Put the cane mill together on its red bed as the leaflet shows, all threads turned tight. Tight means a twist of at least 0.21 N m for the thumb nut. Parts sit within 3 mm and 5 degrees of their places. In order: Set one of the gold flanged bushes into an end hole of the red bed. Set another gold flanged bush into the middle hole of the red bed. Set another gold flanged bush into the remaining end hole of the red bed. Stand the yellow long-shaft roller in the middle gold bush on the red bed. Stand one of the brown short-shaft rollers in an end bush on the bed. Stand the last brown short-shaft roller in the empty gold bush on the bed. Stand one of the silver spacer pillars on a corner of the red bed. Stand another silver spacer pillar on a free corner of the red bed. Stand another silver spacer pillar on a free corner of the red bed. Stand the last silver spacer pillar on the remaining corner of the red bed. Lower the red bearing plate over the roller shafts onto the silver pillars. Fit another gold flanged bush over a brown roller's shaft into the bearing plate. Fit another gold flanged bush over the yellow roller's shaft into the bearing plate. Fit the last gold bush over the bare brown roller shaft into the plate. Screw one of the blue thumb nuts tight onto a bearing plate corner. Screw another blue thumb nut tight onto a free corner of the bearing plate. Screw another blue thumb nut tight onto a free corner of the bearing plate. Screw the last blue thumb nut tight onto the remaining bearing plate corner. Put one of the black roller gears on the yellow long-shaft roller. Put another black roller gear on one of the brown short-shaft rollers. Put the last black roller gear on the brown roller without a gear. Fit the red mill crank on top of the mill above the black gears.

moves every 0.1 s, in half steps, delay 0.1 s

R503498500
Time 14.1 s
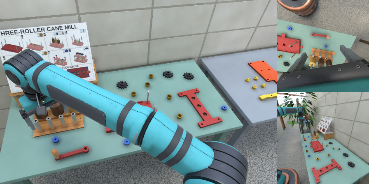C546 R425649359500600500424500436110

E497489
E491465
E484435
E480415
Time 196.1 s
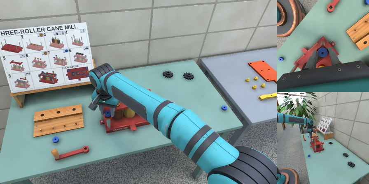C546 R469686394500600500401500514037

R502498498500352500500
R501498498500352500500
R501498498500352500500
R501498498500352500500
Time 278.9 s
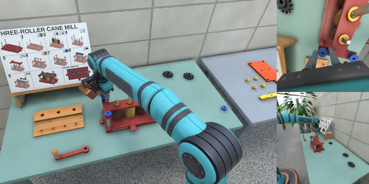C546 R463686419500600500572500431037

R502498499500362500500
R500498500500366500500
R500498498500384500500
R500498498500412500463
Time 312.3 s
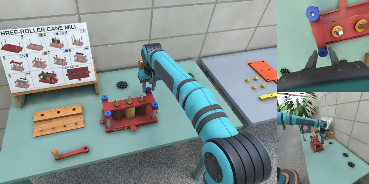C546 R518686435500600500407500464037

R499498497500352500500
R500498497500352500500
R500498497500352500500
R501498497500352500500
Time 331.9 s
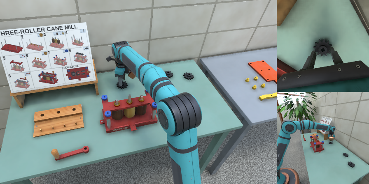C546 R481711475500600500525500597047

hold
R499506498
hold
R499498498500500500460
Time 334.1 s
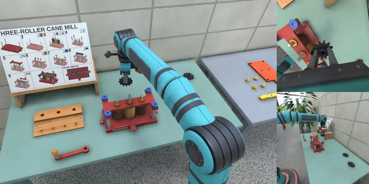C546 R489672436500600501497499600029

R524472389500488500500
R517506419
R511526449
R505528474
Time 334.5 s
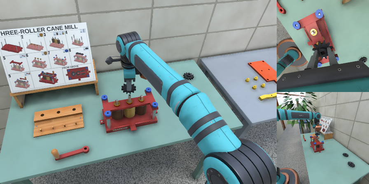C546 R493666417500600500489500599029

hold
hold
hold
hold
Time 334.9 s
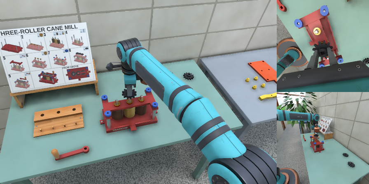C546 R493670414500600500489500599029

R502498498
R502502498
R502506498
R502508498
R502508498
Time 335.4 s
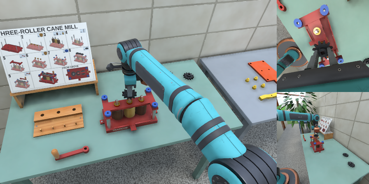C546 R494671414500600500489500599029

R500508498
R500506498
R500504498
hold
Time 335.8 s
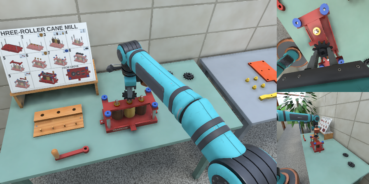C546 R494672414500600500489500599029

hold
hold
R500512498
R500528498
R500542498
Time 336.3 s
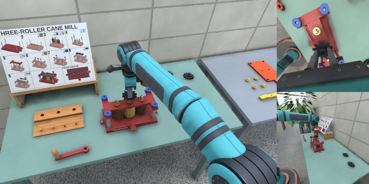C546 R494673414500600500489500599029

R500544498
R500536498
R500526498
hold
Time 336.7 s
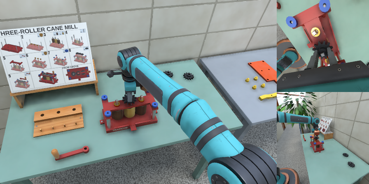C546 R494680414500600500489500599029

hold
hold
hold
R500498498
hold
R502500498
hold
hold
R500496498
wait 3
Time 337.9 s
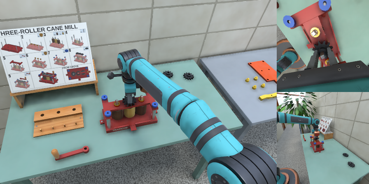C546 R494682414500600500489500599029

R500498498500500500512
hold
hold
hold
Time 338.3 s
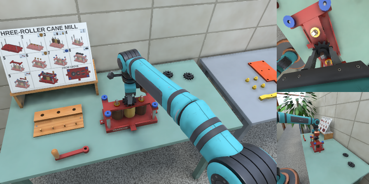C546 R494682414500600500489500599041

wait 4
R500496498
hold
hold
hold
R502476498
R504456500
R511438509
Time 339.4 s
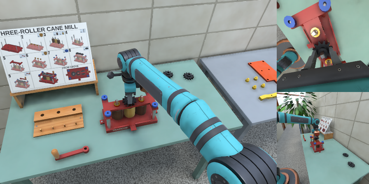C546 R494681414500600500489500599041

R519438524500498500506
R537448550500494500500
R552464574500492500500
R571484599500488500500
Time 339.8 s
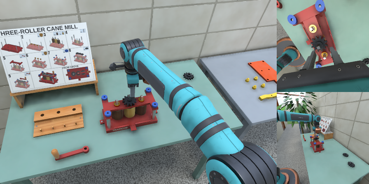C546 R497672419500600500487500599047

R583502616500486500500
R592518627500484500500
R593528632500482500500
R594536631502482500500
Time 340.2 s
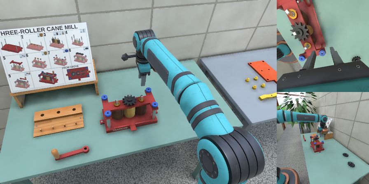C546 R510672438500600499479501598047

R594540632502480498500
R593540631502480499500
R592540630502478499500
R591542629501478498500
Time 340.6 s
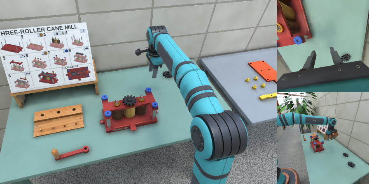C546 R525679460499600499469501595047

R593544630501478498500
R590550627501480498500
R589556624502482501500
R582564614502484501500
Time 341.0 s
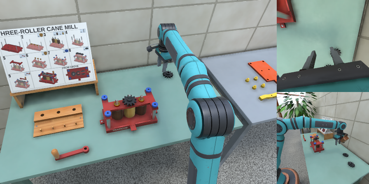C546 R540686482500600499457501590047

R574570605503486499500
R560576585503490499500
R545580563501492498500
R529576542
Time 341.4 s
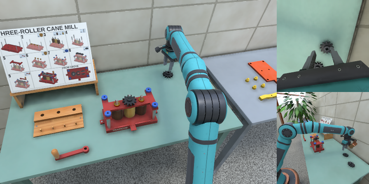C546 R552698498500600499451500587047

R518566524
R508544510
hold
hold
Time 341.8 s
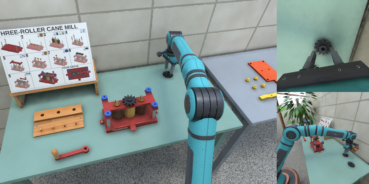C546 R555709503500600499449501586047

hold
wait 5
R498508499
R498522499502500501500
R500528500
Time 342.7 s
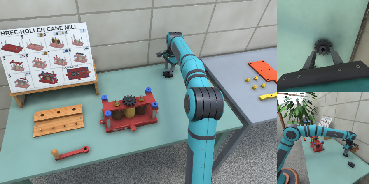C546 R555710503500600499449501586047

R501526498
hold
hold
R499498497
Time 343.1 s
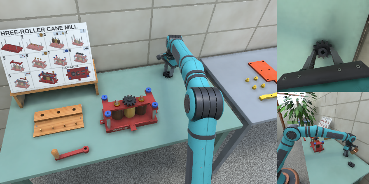C546 R555714503500600500449500586047

R499498497500500500460
R499498497500500500460
R499498497500500500460
hold
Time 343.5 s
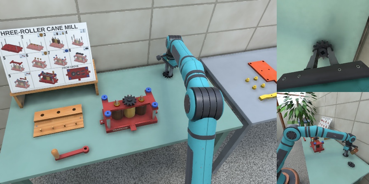C546 R555715503500600500449500586029

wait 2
R497472494
R494446487500502500500
R485416470500504500500
R475400451500508500500
